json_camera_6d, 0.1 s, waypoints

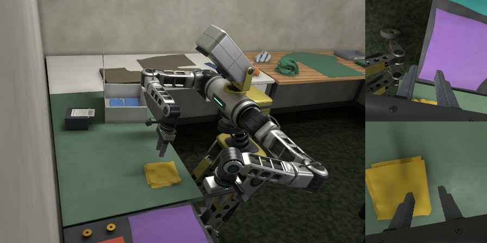R -101 132 1377, -27 86 44, -32 -51 80, 41. L 105 271 1020, -18 76 63, -92 10 -38, 31. Base. Camera 895, 11 -86 -50
{"right": {"position": [-0.101, 0.132, 1.377], "rotation": [-0.906, -0.074, -0.416, -0.324, -0.512, 0.796], "gripper": 0.041}, "left": {"position": [0.105, 0.271, 1.020], "rotation": [0.352, 0.642, -0.681, -0.919, 0.101, -0.380], "gripper": 0.031}, "base": [0.000, 0.000, 0.000]}

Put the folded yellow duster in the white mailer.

{"right": {"position": [-0.099, 0.137, 1.375], "rotation": [-0.907, -0.077, -0.415, -0.323, -0.508, 0.799], "gripper": 0.041}, "left": {"position": [0.105, 0.271, 1.021], "rotation": [0.352, 0.643, -0.681, -0.919, 0.101, -0.380], "gripper": 0.031}, "base": [0.000, 0.000, 0.000]}
